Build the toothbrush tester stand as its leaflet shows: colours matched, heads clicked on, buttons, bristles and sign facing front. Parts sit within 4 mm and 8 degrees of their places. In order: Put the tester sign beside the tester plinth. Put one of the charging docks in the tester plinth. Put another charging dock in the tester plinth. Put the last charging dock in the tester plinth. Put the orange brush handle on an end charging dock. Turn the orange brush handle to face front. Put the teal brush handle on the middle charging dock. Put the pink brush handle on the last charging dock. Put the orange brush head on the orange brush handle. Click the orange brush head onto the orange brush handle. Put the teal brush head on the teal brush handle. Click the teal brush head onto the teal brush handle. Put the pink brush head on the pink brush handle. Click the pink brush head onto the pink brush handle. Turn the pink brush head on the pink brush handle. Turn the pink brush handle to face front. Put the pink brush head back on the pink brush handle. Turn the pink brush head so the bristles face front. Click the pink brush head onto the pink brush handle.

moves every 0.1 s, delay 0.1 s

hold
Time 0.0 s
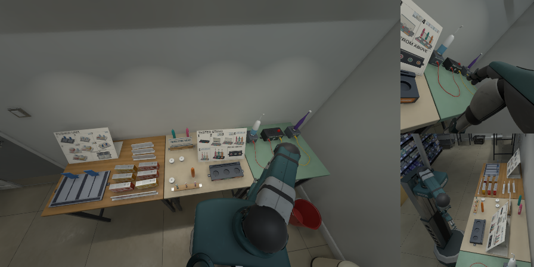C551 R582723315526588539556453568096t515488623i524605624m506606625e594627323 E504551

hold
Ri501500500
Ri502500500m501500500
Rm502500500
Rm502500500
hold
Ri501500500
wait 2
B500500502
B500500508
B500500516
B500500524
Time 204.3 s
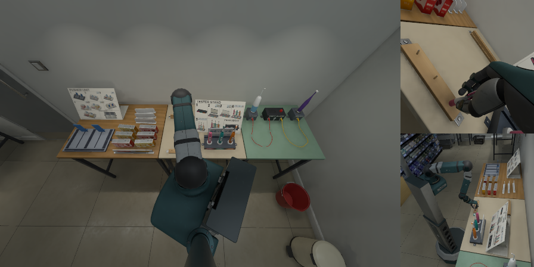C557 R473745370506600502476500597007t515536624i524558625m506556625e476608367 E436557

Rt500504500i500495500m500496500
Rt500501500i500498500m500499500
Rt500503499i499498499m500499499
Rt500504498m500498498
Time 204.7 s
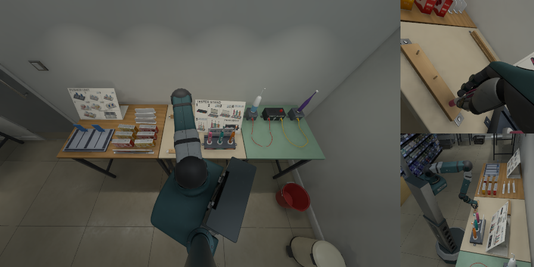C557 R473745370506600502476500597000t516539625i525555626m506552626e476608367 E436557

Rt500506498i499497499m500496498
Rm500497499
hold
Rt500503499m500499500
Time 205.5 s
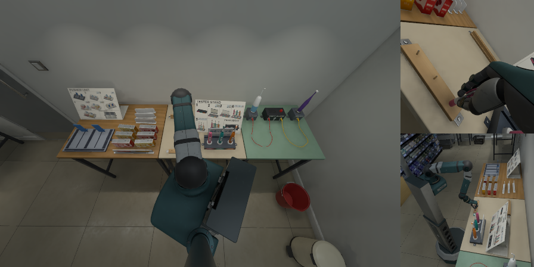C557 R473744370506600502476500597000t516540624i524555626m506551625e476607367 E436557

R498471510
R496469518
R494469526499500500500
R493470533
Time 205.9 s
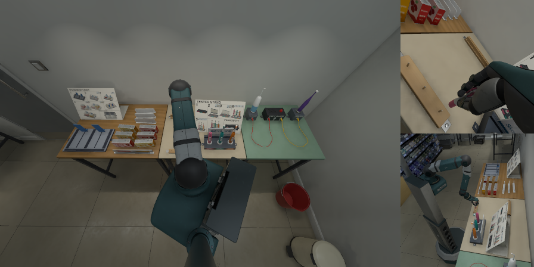C557 R472732374506600502476499597000t515540624i524555626m506550625e476593365 E436557

R493471539
R492472542500501501500
R492472543
R492473543
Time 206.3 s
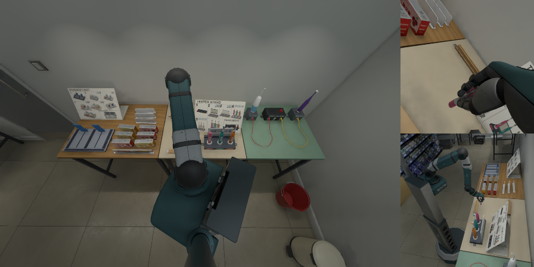C557 R468719391505600501476500597000t515540624i524555626m506550625e477578360 E436557

R491472544500501501500
R491472544
R492473543
R492473543501501501500
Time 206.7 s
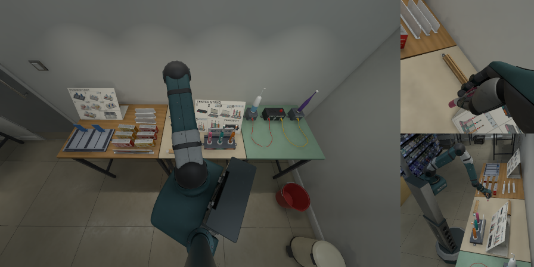C557 R465707410504600501477500597000t515540624i524555626m506550625e477570356 E436557

R491473543
R492474541
R493477538
R494481532500501501500
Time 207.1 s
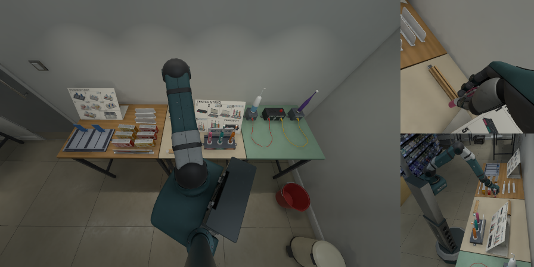C557 R461695429503600501478500598000t515540624i524555626m506550625e477568355 E436557

R495486523
R497491513
R499496505m500501500
R500499501501500500500
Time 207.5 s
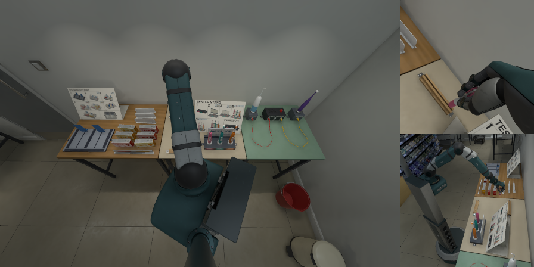C557 R459689439503600501479500598000t515540624i524555626m506550625e477569355 E436557

hold
Ri499498499m500499499
hold
hold
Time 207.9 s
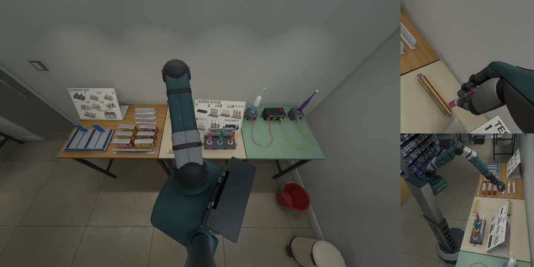C557 R459688440503600501479499598000t515540624i524555626m506551625e477569356 E436557

hold
hold
R489500500500498500500
R477500500500497501500
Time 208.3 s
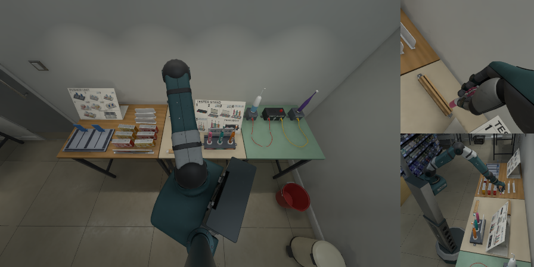C557 R459688440503600501479499598000t515540624i524555625m506551624e477569356 E436557

R464500501500496501500
R454499502501494502500
R450500502501493502500
R449500502501494502500
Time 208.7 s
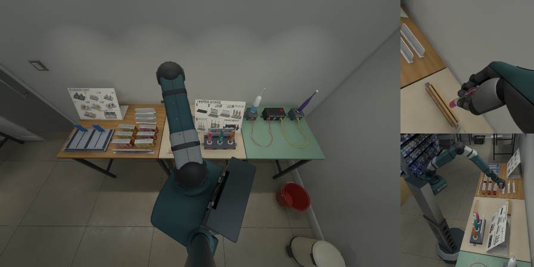C557 R444688440501600502473498596000t515540624i524555625m506551624e471571355 E436557

R448500502501494502500
R448500502501494502500
R452500502501495502500
R458499501501495502500
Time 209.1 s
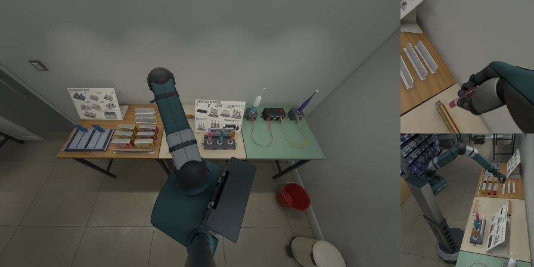C557 R422688442498600503464497593000t515540624i524555625m506551624e461576355 E436557

R467499500
R477500500500498501500
R488500500
hold
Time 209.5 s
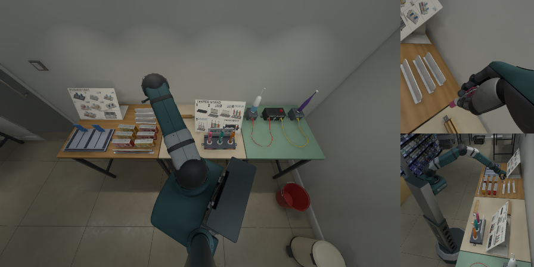C557 R408688442496600503459496591000t515540624i524555625m506551624e455581355 E436557

hold
hold
B499500500
B493500500
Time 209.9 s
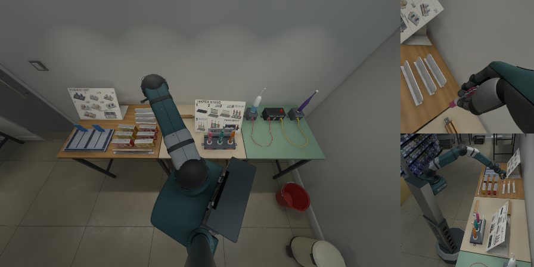C557 R407688442496600503459495591000t515540624i524555625m506551624e454582355 E436557

R500500500 B484500500
B476500500
B468500500
B461500500
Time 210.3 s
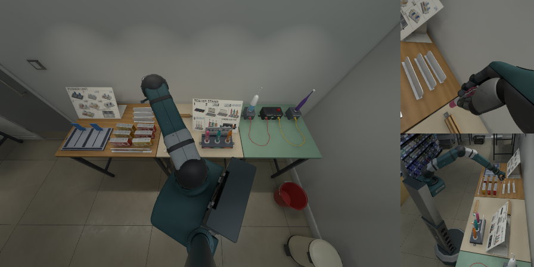C557 R407688442496600503459495591000t515540624i524555625m506551624e453582355 E436557

B454500500
B448500500
B443500500
B438500500
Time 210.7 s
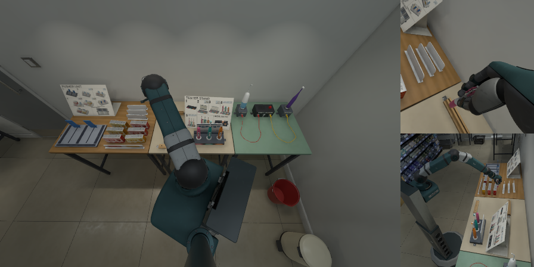C557 R407688442496600503459495591000t515540624i524555625m506551624e452582356 E436557

B435500500
B433500500
B431500500
B430500500
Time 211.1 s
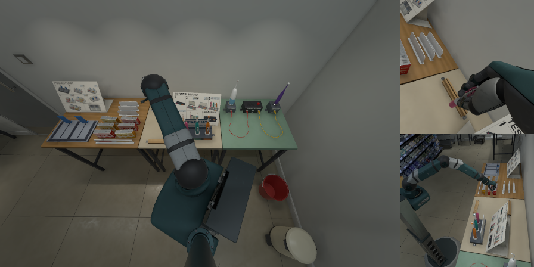C557 R407688442496600503459495591000t515540624i524555625m506551624e451582356 E436557

B431500500
B433500500
B435500500
B439500500
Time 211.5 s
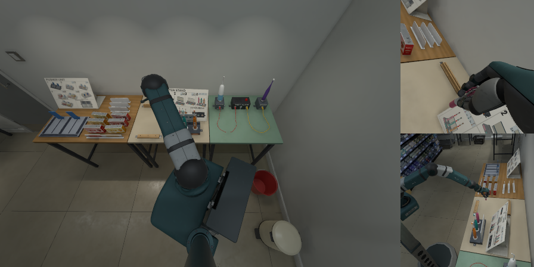C557 R406688442496600503459495591000t515540624i524555625m506551624e451582356 E436557

B443500500
B449500500
B455500500
B462500500
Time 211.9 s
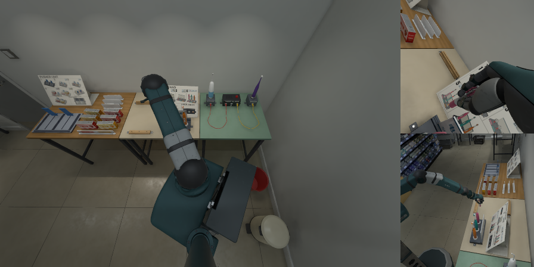C557 R406688442496600503459495591000t515540624i524555625m506551624e452582356 E436557

B469500500
B477500500
B485500500
B493500500
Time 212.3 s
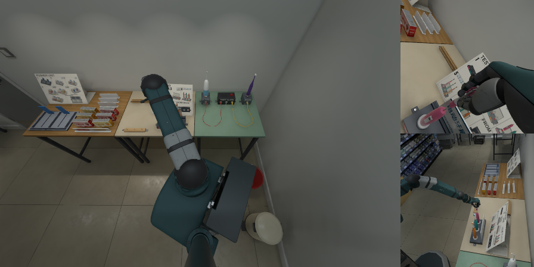C557 R406688442496600503458495591000t515540624i524555625m506551624e453582355 E436557

Rm500500501
hold
hold
hold
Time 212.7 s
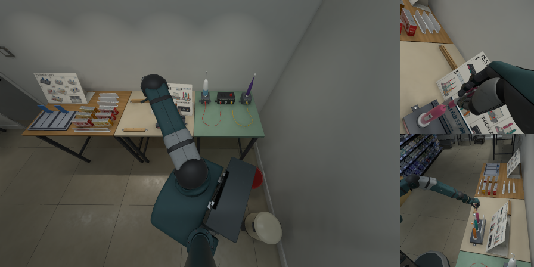C557 R407688442496600503458495591000t515540624i524556625m506551625e455582354 E436557

R500504500501498499500
R498510501502497499500
R497511501503497499500
R498509501503497499500
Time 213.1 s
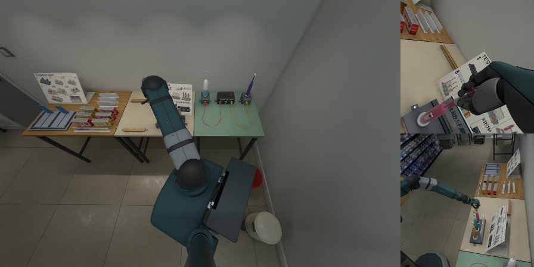C557 R406691443497600505456494590000t515540624i524556625m506551625e454583355 E436557

R499505500501498499500
hold
R500500500
hold
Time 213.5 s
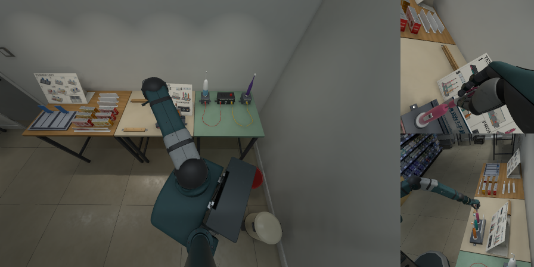C557 R406693443498600507454493588000t515540624i524556625m506551625e453585355 E436557

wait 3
R501500500
hold
hold
Rt499503499m500499499
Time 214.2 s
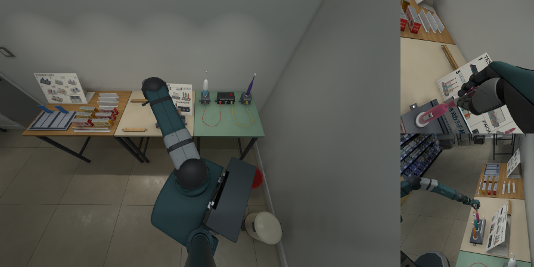C557 R406693443498600507454493588000t515540624i524556625m506551625e453585355 E436557

hold
R499500500
R499501500
R499503500500501501500
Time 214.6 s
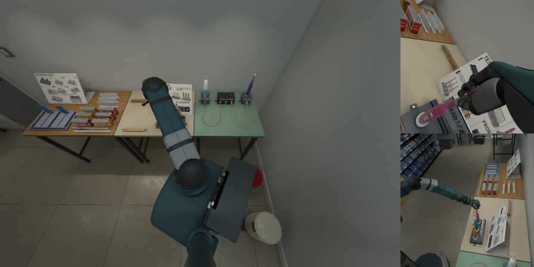C557 R406693443498600507454493588000t515540624i524556625m506550625e453585355 E436557

R499503501
R500503500500500500500
R500503500
R500503500
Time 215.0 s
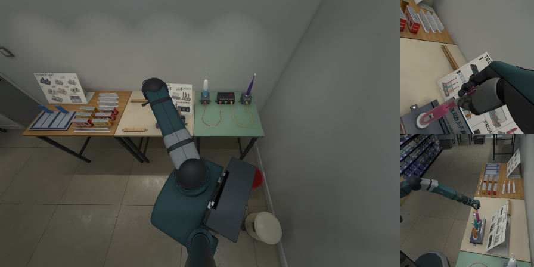C557 R405694443498600507454493589000t515540624i524555625m506550624e453586356 E436557

hold
Rt500504499
Rm500499500
hold
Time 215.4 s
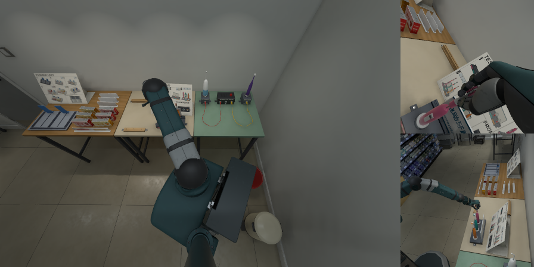C557 R405694443497600507454493589000t515540624i524555625m506550624e453587356 E436557

R500501499
R500498499
R500496500
hold
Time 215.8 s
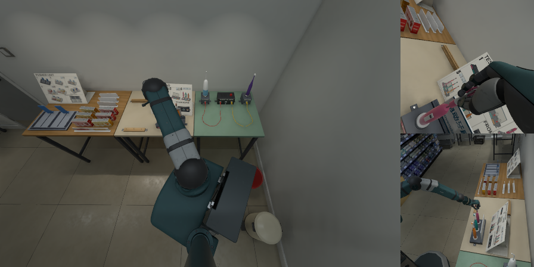C557 R405694443498600507454493589000t515540624i524556625m506550625e453586356 E436557

hold
hold
R500500500500501500500
R501500500499501501500
R501500500499502501500
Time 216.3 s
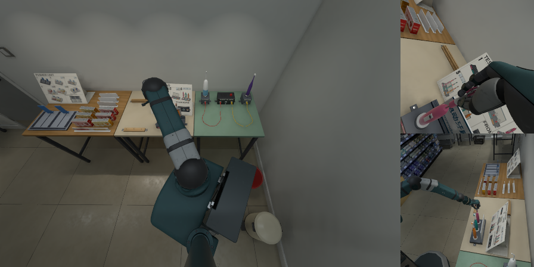C557 R405693443497600507455493589000t515540624i524556625m506550625e453586356 E436557

R500500500499502501500
R500502500
R500503500
R500503500
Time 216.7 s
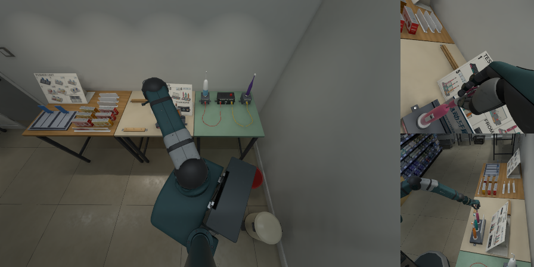C557 R406694443496600505457494590000t515540624i524556625m506550625e453586356 E436557

R500503500
hold
R500501500
hold
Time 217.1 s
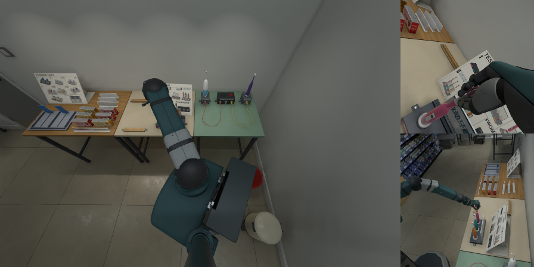C557 R406695443496600505457494590000t515540624i524556625m506550625e453587356 E436557

hold
R500503500
R500505500
R500506500t501504499m500498499
R500507499t501503499m500499499
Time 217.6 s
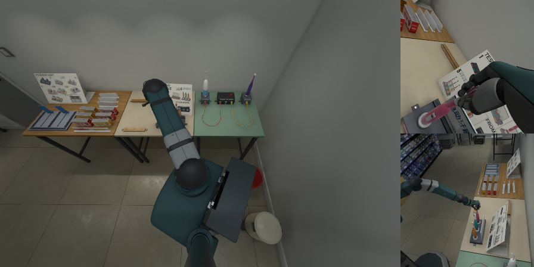C557 R406696443496600505457493590000t515540624i524556625m506550625e453588356 E436557

R500506499500500500500t500501500i500499500m500499500
Rt500499500i500501500m500502500
Rt500497500i500503500m500504500
Rt500495500i500505500m500506500
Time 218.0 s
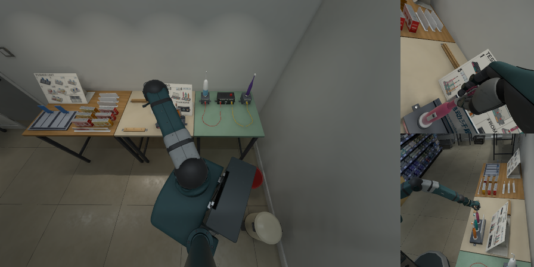C557 R405697443496600506457493590000t515540624i524556626m506550625e453589356 E436557

Rt500486500i501513499m500518500
Rt500489500i500514499m500520500
Ri499512499m500519500
Ri499505500m500509501
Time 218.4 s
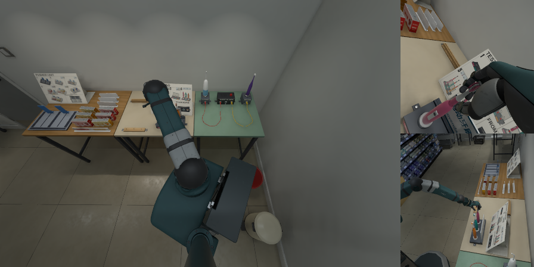C557 R406698443496600506457493590022t515529624i525567625m506565624e453589356 E436557

Ri499497500m500498501
Ri500495501m500494501
hold
hold
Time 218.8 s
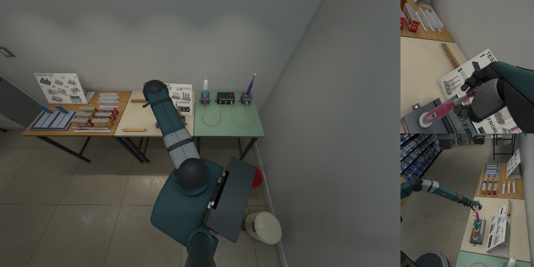C557 R406698443496600506457493590028t515527624i524570625m506570625e453589357 E436557

Ri500499500
hold
R500502501498502501500
R500504502497503501500
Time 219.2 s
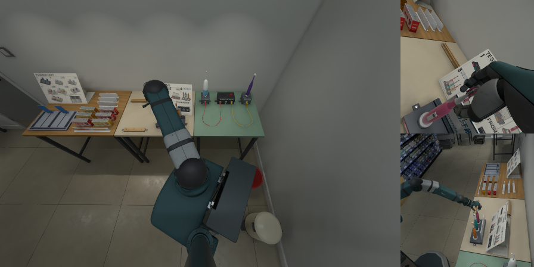C557 R406698443496600506457493590026t515527624i524568626m506568625e453589357 E436557

R499505502496503501500
R499505502496504501500
R499504502497504502500
R500503501497503501500
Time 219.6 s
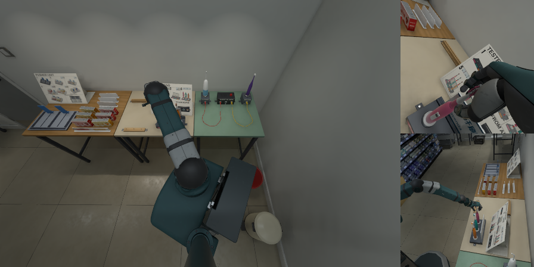C557 R405700444495600500462498592026t515527624i524568625m506568625e453592357 E436557

R500502501498502501500
hold
hold
hold
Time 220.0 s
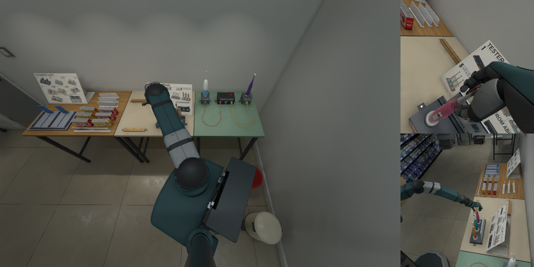C557 R405701444493600497465500594026t515527624i524568625m506568625e453594358 E436557

Rt500503500i500495500m500495500
hold
Rt500503500i500495500m500495500
Rt500503501i500494500m500495500
Rt500503500i500494500m500495500
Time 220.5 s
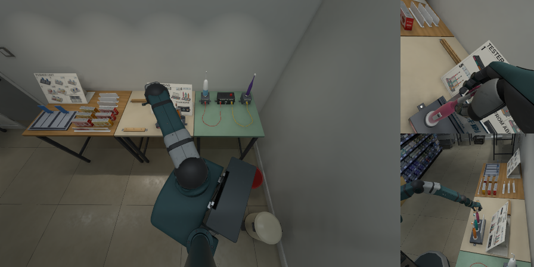C557 R405701444493600498465500594018t515530624i524563626m506563625e453594358 E436557

Rt500504500i500494500m500495500
Rt500505500i500494500m500495500
Ri500494500m500495500
Rt500504500i500494500m500495500
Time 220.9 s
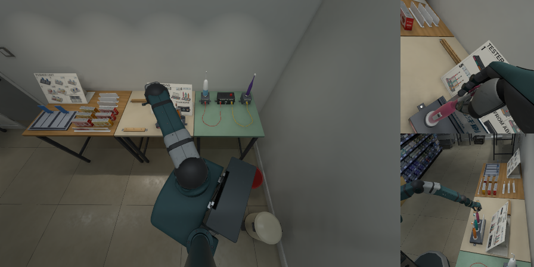C557 R405701444493600498465500594007t515534624i524556626m506556625e453594358 E436557

Rt499500500i500498499m500495500
Rt500507498i499496498m500498498
Rt501514496i498493497m500496497
Rt502519494i498495497m499495496
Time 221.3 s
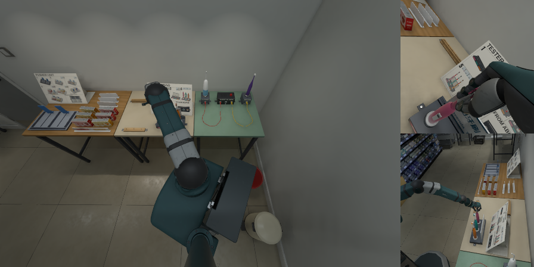C557 R405701444493600498465500594004t515533625i524551626m506554625e453594358 E436557

Rt502515495i499498498m499495497
Rt503514495i499498498
Ri500498498
Ri500498498
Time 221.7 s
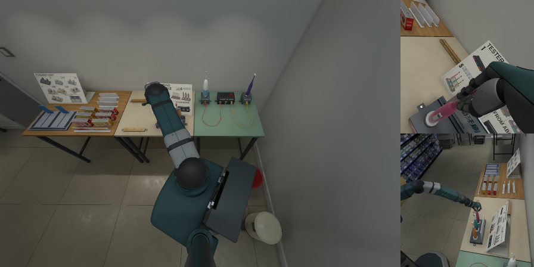C557 R405701444493600498465500594002t514535624i523550625m506555625e453594358 E436557

R500500500500499499500
R499500500501497498500
R498500499501495497500
R498499499502493496500
